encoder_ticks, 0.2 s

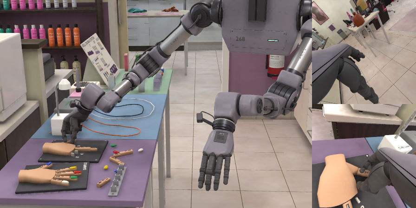R joints -10 48 83 14 -73 123, 367 -686 36, 34 0 -94, -37 -92 -13, 13, tips 15 26 125, 22 64 125, 5 43 74, -11 40 66, -27 38 60. L joints 33 -17 73 159 62 -168, 677 15 139, 14 -4 -99, -99 -11 -14, 96, tips 15 12 123, 26 -105 124, 5 -106 125, -16 -106 122, -40 -102 103. Torso joints 498. Base. Camera 1824 401 739, -86 -41 -30, -42 91 -2
1939,2594,2991,2212,1222,3451,13,15,26,125,22,64,125,5,43,74,-11,40,66,-27,38,60,2423,1859,2883,3861,2759,142,96,15,12,123,26,-105,124,5,-106,125,-16,-106,122,-40,-102,103,498,0,0,2048

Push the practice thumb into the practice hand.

1945,2604,2985,2243,1218,3440,25,14,26,125,24,87,128,5,43,73,-11,40,66,-27,38,59,2422,1858,2887,3861,2762,141,96,15,12,123,26,-105,124,5,-106,125,-16,-106,122,-40,-102,103,497,0,0,2048
